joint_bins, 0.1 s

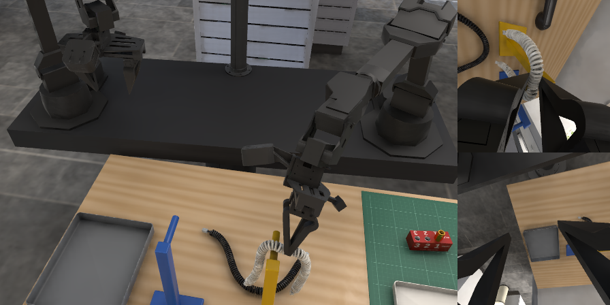R joints 48 1 82 -1 98 47, 306 -204 290, 0 -2 -100, -1 100 -2, 66. L joints 33 27 67 -7 50 -61, 583 155 215, 55 -24 -80, 82 -4 57, 14. Camera 941 108 740, -72 -9 -68, -12 99 0

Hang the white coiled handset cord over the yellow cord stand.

128 128 128 128 128 128 147 128 128 128 128 128 128 146
